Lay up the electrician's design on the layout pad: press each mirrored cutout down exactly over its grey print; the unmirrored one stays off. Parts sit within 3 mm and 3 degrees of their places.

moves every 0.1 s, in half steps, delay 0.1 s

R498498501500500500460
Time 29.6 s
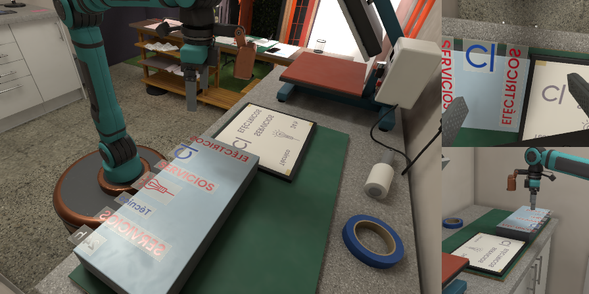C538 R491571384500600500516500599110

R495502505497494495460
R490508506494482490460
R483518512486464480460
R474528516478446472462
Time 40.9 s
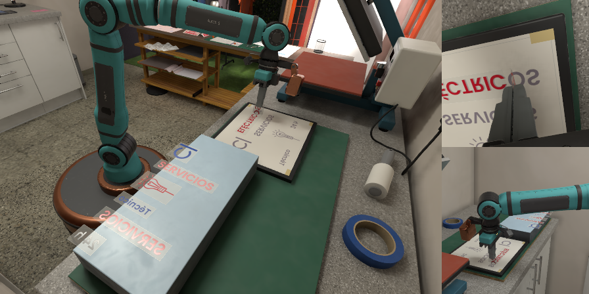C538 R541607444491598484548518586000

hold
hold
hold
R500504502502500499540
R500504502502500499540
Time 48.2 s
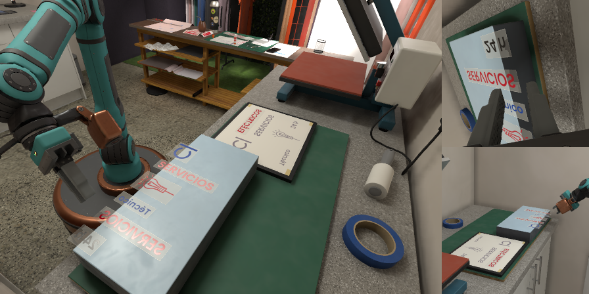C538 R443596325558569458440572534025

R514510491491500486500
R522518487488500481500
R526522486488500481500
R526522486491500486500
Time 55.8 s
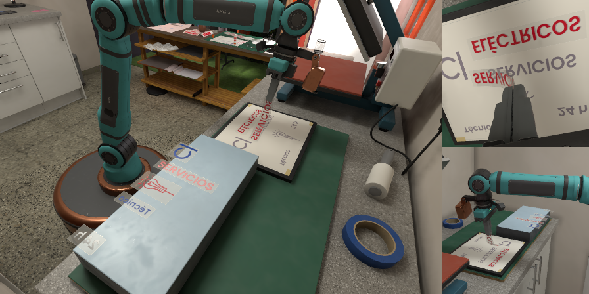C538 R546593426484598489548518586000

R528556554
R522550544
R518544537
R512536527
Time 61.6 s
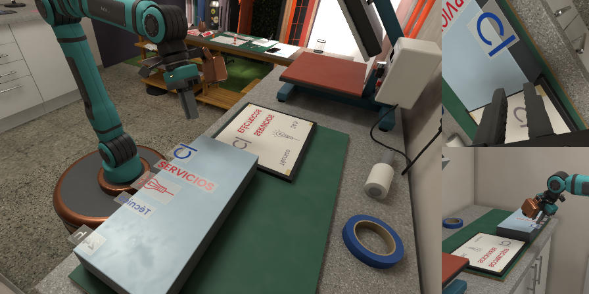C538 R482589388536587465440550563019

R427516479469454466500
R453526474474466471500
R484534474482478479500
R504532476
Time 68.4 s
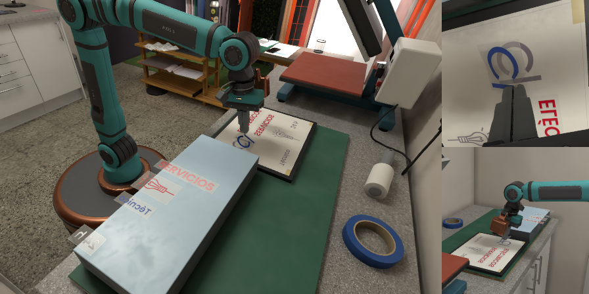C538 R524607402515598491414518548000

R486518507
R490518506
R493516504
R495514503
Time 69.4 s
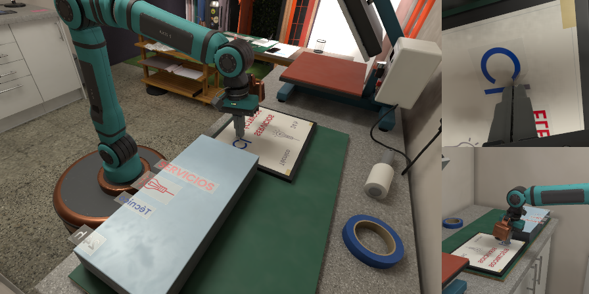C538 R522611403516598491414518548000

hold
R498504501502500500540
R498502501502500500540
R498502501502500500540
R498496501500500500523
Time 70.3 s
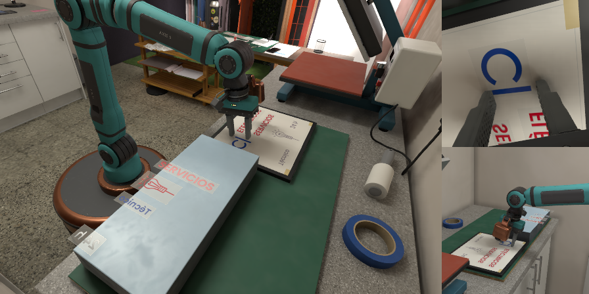C538 R522612403516598492414518548045

R509484480
R513492470
R513504470
R511514480
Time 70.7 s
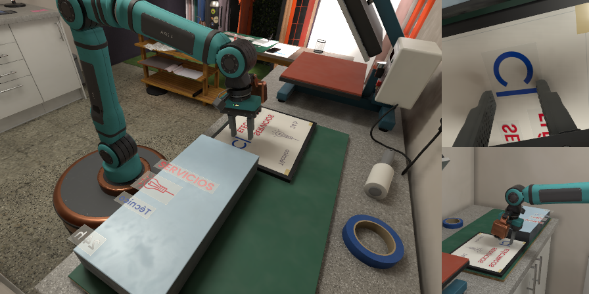C538 R524611399516598492414518548045

R513514487
R522510487
R538504478
R559500467
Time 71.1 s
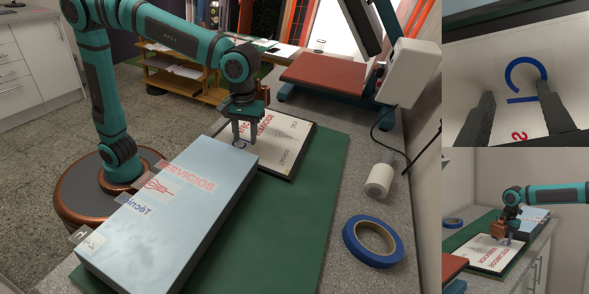C538 R527612396515598492414517548045

R564486464
R552466469
R531452483
hold
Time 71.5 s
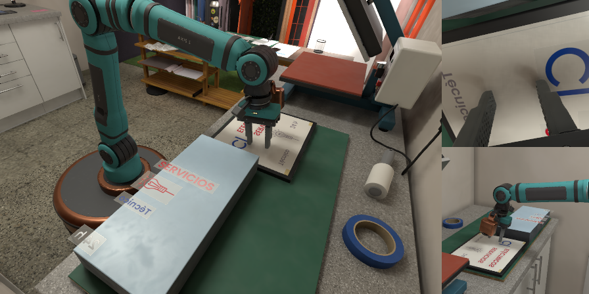C538 R536609391515599492414517548045

hold
R500492502
R500496502
hold
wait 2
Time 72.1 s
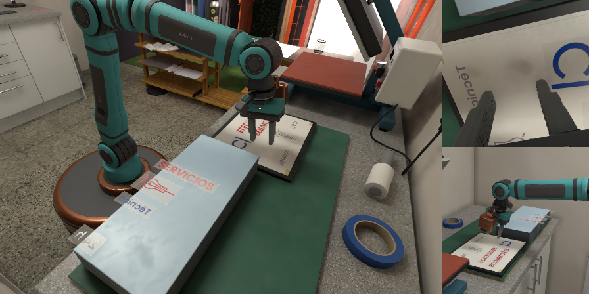C538 R537607390516598492414518548045

hold
R499496504
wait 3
R483482494500500500481
R462464485
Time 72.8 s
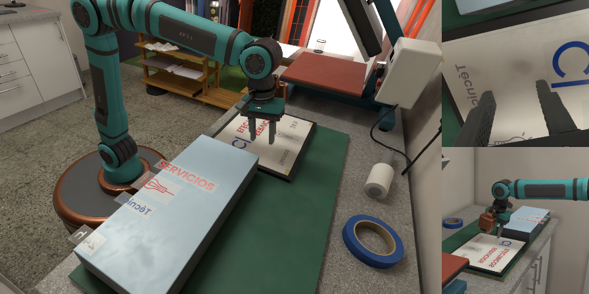C538 R537606390516598492414518548044

R435438472
R410420462
R388418453497500495500
R373426445494500492500
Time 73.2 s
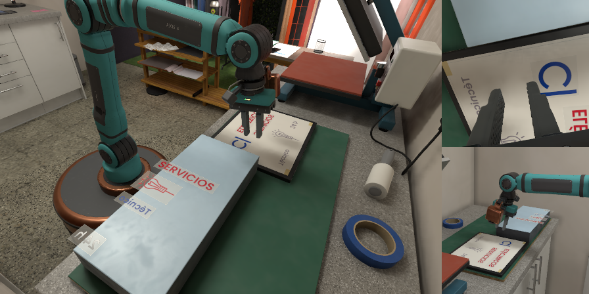C538 R524595385516598492414518548026

R360446440491500486500
R353466436488500481500
R347482433487500478500
R345490433485500476500
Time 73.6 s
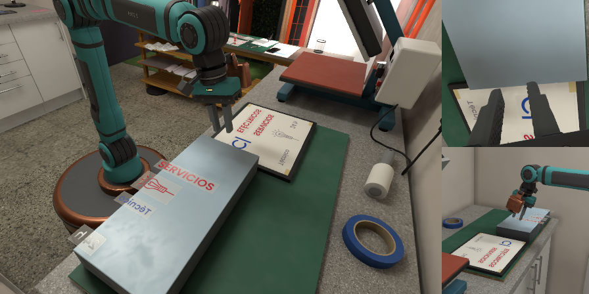C538 R501589374526596487416529546026

R345496433483502475500
R345498435484502474500
R349502436480502471500
R353504436479502466500
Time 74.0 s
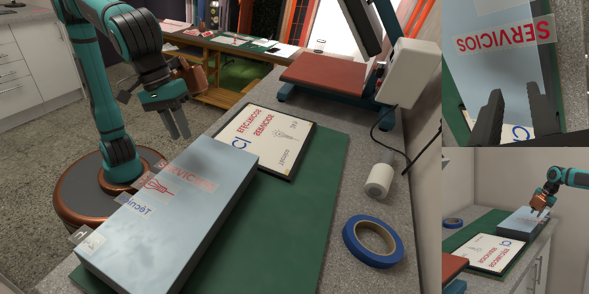C538 R477588363540589479422545543026

R363512435476502462500
R376522434473502457500
R409532440476502463500
R454540452483502475500
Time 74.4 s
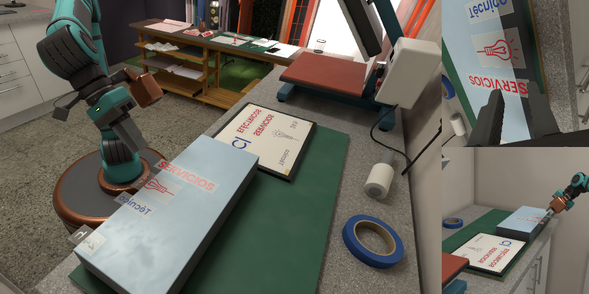C538 R457591353559574468435567536026

R489534469491502488500
R502522482
hold
hold
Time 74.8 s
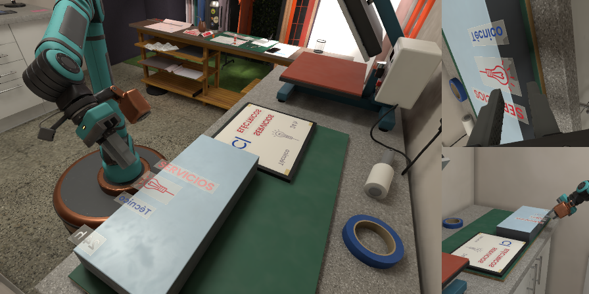C538 R455596349563570465439572534026

hold
R500500500499500498500
R507506496496500493500
R516512492491500486500
R524518487490500481500
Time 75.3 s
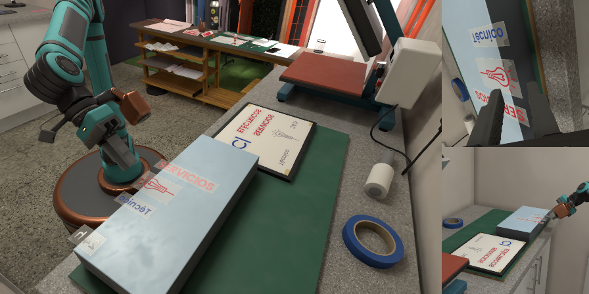C538 R457597348565567464442574533026

R528522486490500481500
R528522484493500486500
R526520486
R524516487
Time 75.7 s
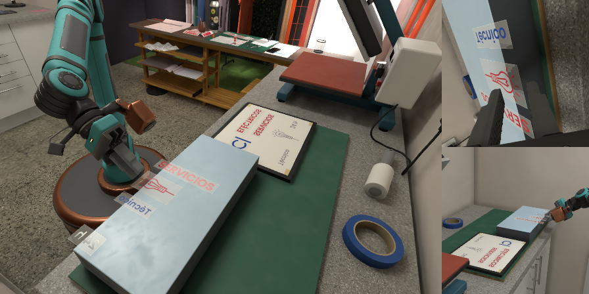C538 R461601345570560461448580529026

R519508490499500498500
R512496495
R504486499
R500480502
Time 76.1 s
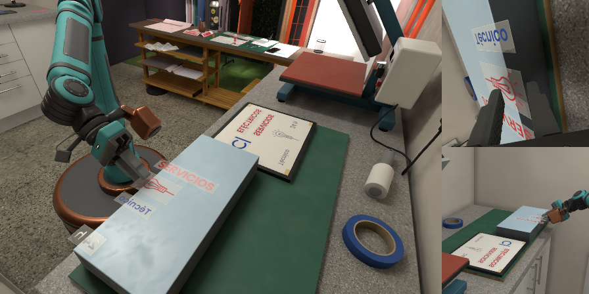C538 R464602344571559461449581529026

R498480501
R498484501
hold
hold
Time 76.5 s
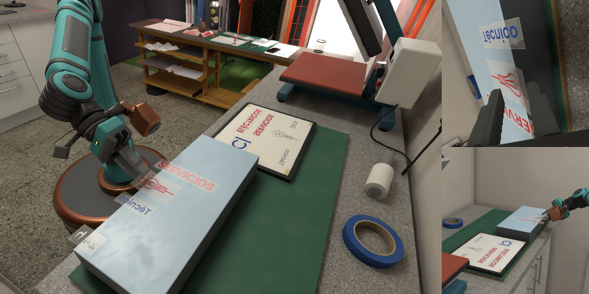C538 R464599344571559461449581529026

hold
hold
R500498502500500500474
hold
hold
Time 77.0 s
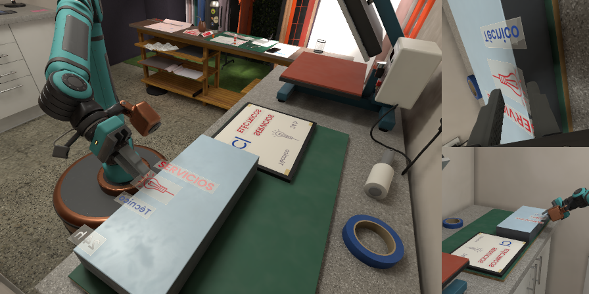C538 R464599344571559461449581529012

hold
R498496501
R498492501501500504500
R498490501503500507500
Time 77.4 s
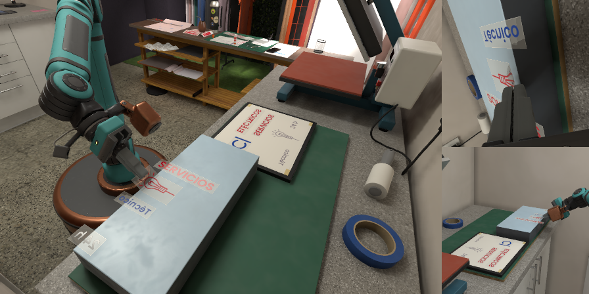C538 R464599344571559461449581529000

R500488502504500509500
R500488500504500509500
R500488500504500507500
R502484499507500512500
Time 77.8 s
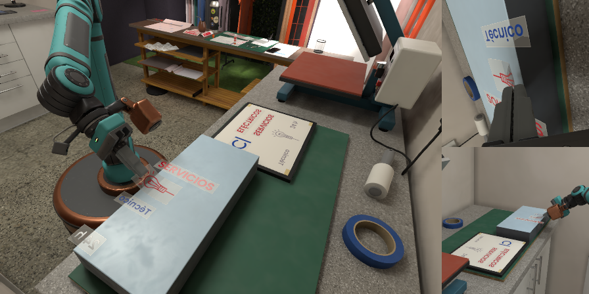C538 R464598344568563462445578531000

R509478498510500517500
R516464493513500524500
R521448491517500531500
R528426486523500540500
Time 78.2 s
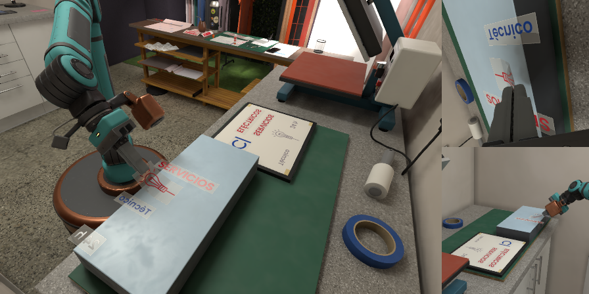C538 R466594343561572466437570535000

R537402482529500552500
R558396491532500557500
R584408512529500552500
R610434540523500542500
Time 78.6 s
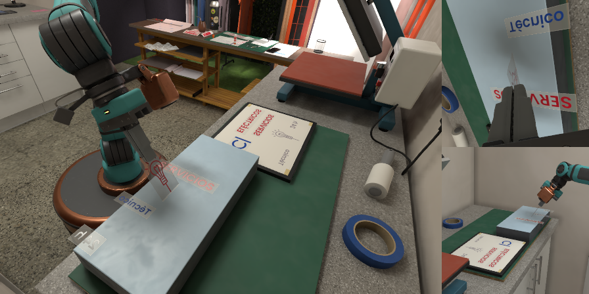C538 R473580340538590479421544544000

R630464568514500528500
R640486584508500516500
R644498594506500510500
R646504596506500508500
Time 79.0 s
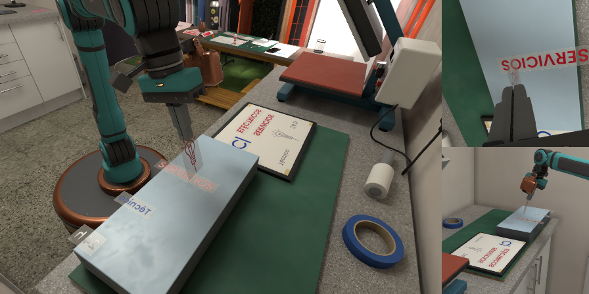C538 R494574350523597487416526547000

R646506596506500508500
R644510594506498508500
R642514593505498505500
R639518590503498505500
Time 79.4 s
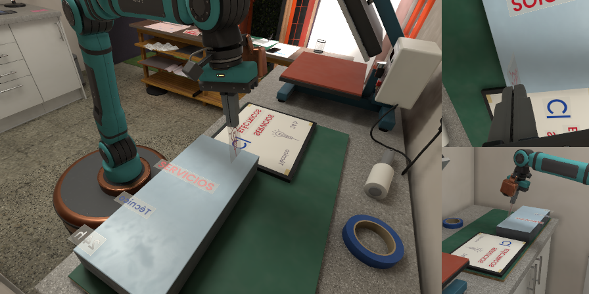C538 R518575365517598490415520548000

R637522590503500503500
R632528587
R628532584
R625534581
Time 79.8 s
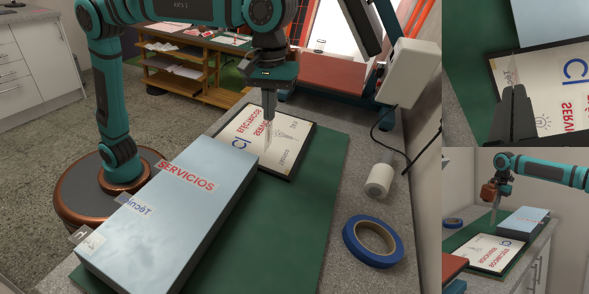C538 R540579379515598491414517548000

R623536580
R623538578
R621540578
R609534571
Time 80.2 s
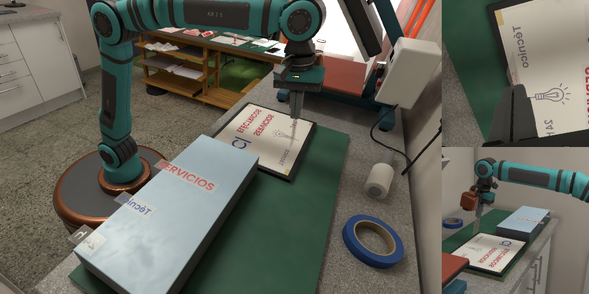C538 R560585391515598491414517548000

R587528559
R558516540
R529508523
hold
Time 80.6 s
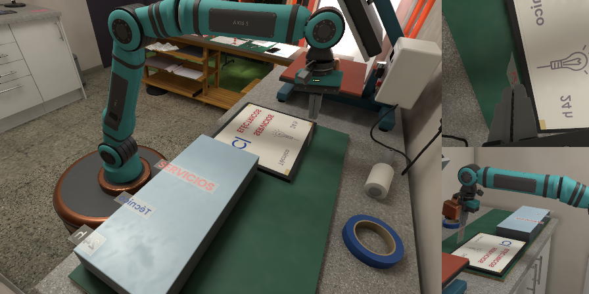C538 R574590400515598491414517548000

hold
R500496502
hold
R497498503
R483504510
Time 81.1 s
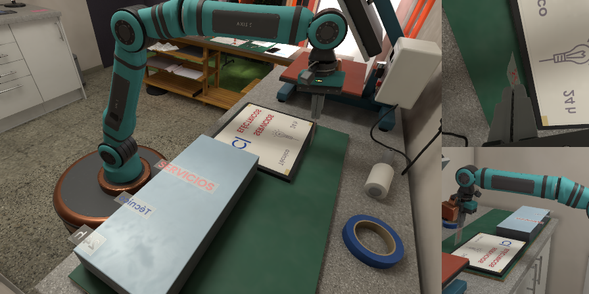C538 R575590401515598491414518548000

R467510519
R450516527
R443520532
R441522533
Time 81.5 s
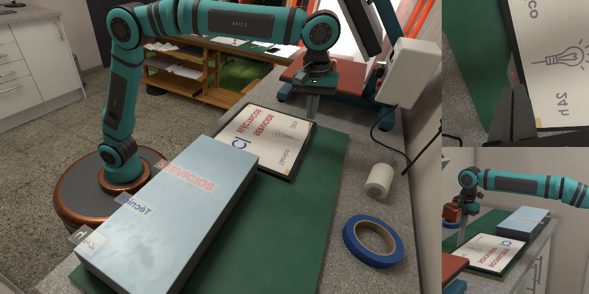C538 R570593404516598491414518548000

R441524533
R446528530
R453534526
R462540520
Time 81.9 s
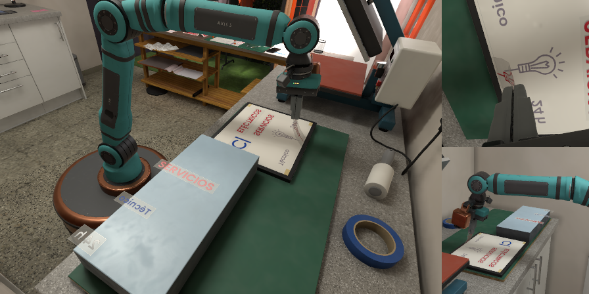C538 R561597409516598491414518548000

R472544516
R476540513
R481534512
R486528509
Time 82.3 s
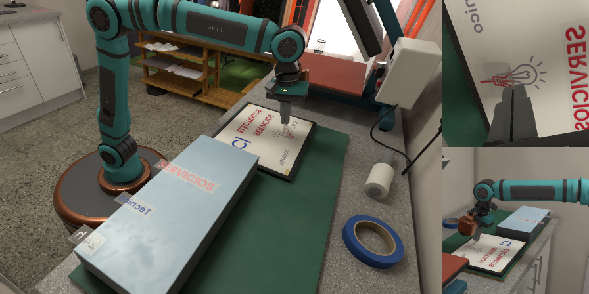C538 R557604411516598491414518548000

R488524507
R491518504
R493514504
hold
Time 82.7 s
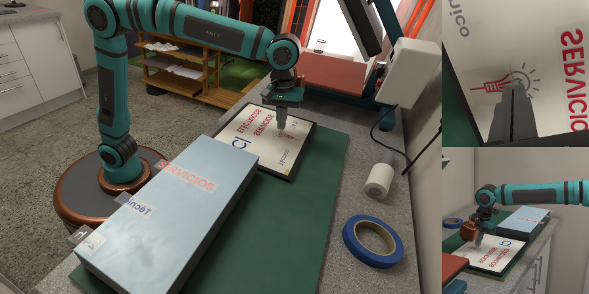C538 R555609412516598491414518548000

hold
hold
R498504501
R498504501501500502500
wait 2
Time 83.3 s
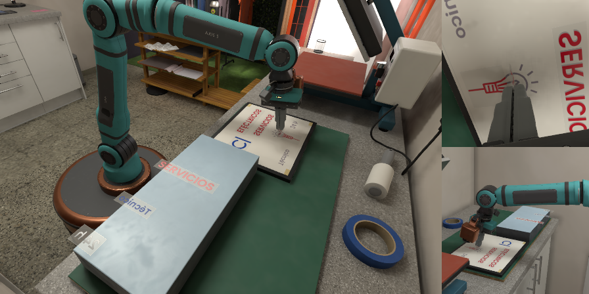C538 R555609412516598491414518548000

R498504501501500502540
R498504501501500502540
R498502501500500502540
R498496501500500500534
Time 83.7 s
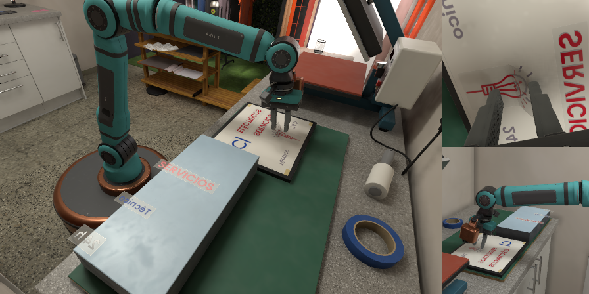C538 R555610412515599492414517548040

hold
hold
R502498500
R512496495
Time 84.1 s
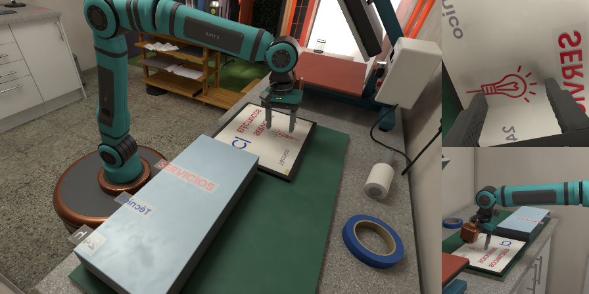C538 R555610412515598492414517548063

R523496489
R528502484
R526508486
R519514488
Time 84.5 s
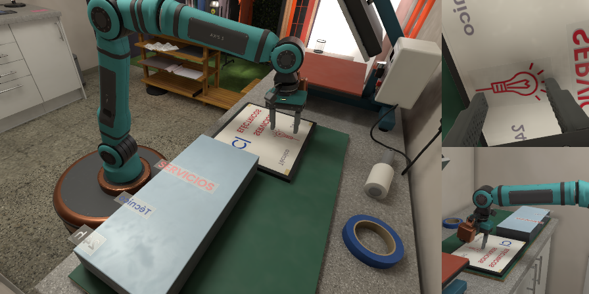C538 R559610410515599492414517548063

R516514492
R519510488
R530506485
R547502474
